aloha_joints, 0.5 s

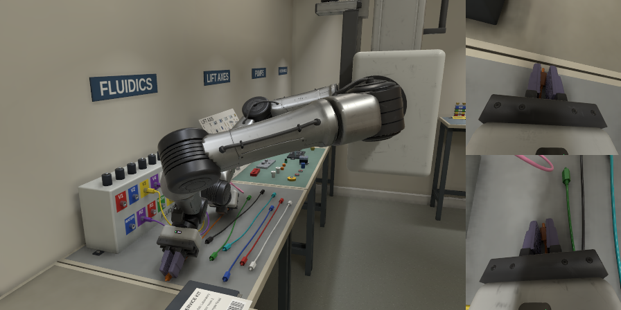R joints 81 -3 -128 76 77 -106 -12, 486 -77 22, 11 -81 -57, -99 -13 0, 13. L joints 79 35 -122 96 59 -106 -15, 467 346 22, -5 82 -57, 100 6 0, 13. Torso joints 402. Base. Camera 52 976 494, 35 -90 -25, -93 -36 -2
[1.382, 0.618, -2.138, 1.670, 1.026, -1.853, -0.266, 0.14, 1.414, -0.060, -2.230, 1.333, 1.343, -1.843, -0.206, 0.14, 0.402, 0.000, 0.000, 0.000]

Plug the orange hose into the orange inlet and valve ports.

[1.491, 0.595, -2.177, 1.990, 0.953, -1.928, -0.260, 0.00, 1.593, 0.079, -2.288, 1.837, 1.225, -1.803, -0.140, 0.00, 0.401, 0.000, 0.000, 0.000]
